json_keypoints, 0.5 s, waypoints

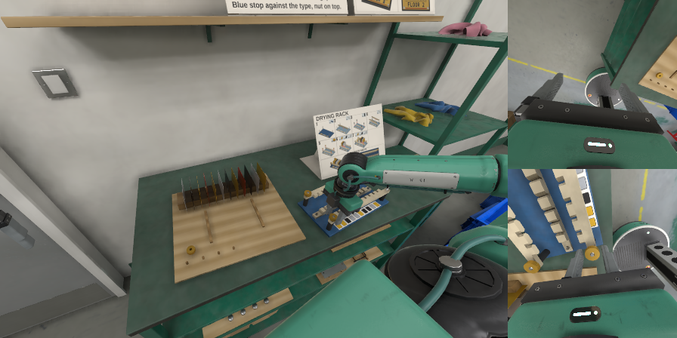R 342 -501 84, 0 0 -100, -99 14 0, 36. L 553 288 264, 0 0 -100, 0 -100 0, 110. Base. Head -32 38. Camera 127 -46 624, 67 -41 -62, -53 -85 0
{"right": {"points": [342.3, -501.0, 204.3, 370.1, -504.7, 84.3, 314.6, -497.1, 84.3]}, "left": {"points": [553.3, 287.5, 383.6, 553.1, 222.5, 263.6, 553.0, 352.5, 263.6]}, "base": [0.0, 0.0, 0.000], "head": [-0.555, 0.667]}

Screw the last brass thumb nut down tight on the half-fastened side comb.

{"right": {"points": [363.7, -446.3, 241.0, 393.4, -442.9, 121.0, 334.1, -449.1, 120.9]}, "left": {"points": [553.3, 287.7, 383.5, 553.2, 222.6, 263.5, 553.1, 352.6, 263.4]}}
